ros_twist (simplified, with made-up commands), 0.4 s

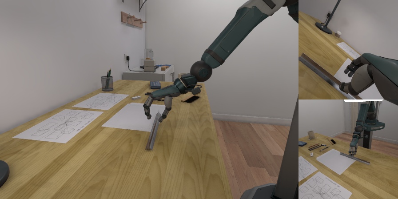R 526 -489 48, 23 -14 -96, 57 -79 25, 28, tips 15 25 124, 21 68 125, 4 69 125. Camera 989 -61 309, -68 -67 -29, -70 71 -1

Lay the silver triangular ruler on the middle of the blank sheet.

twist: {linear: {x: 0.002, y: 0.001, z: -0.059}, angular: {x: 0.01, y: 0.02, z: 0.00}}
gripper: {position: 0.029}
thumb: {thumb_x: 0.000, thumb_y: 0.000, thumb_z: 0.000}
index: {index_x: 0.000, index_y: 0.000, index_z: 0.000}
middle: {middle_x: 0.000, middle_y: 0.000, middle_z: 0.000}
